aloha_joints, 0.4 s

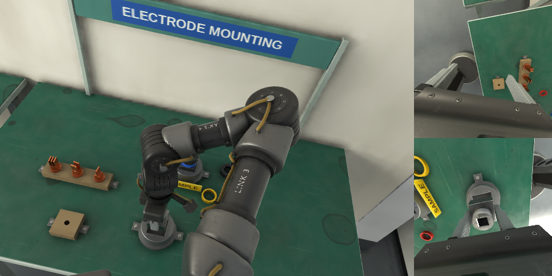R joints 103 41 -119 135 -69 -7 113, 379 -275 102, 0 0 -100, -92 39 0, 50. L joints 125 29 -116 118 -69 23 -138, 464 208 261, 0 0 -100, 71 -71 0, 110. Torso joints 756. Camera 0 -209 903, 60 -25 -76, -23 -96 14
[2.176, 0.509, -2.019, 2.067, -1.202, 0.396, -2.414, 1.00, 1.798, 0.722, -2.076, 2.361, -1.202, -0.126, 1.975, 0.45, 0.756]

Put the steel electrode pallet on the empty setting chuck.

[2.176, 0.511, -2.019, 2.070, -1.202, 0.395, -2.413, 1.00, 1.740, 0.714, -2.086, 2.332, -1.189, -0.180, 1.952, 0.36, 0.756]
